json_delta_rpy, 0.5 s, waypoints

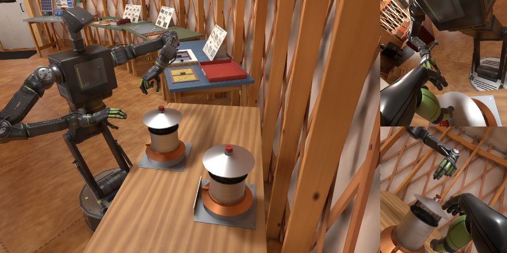R 344 -24 261, 43 64 -64, 36 53 77, 70, tips 15 4 124, 21 90 125, 4 90 125, -12 90 122, -28 91 108. L 387 167 377, 1 -1 -100, 54 84 0, 44, tips 16 -17 124, 24 -76 126, 6 -76 126, -10 -40 66, -22 -39 59. Base. Camera 1429 -598 943, -60 60 -53, 72 69 -4

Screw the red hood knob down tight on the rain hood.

{"done": true}
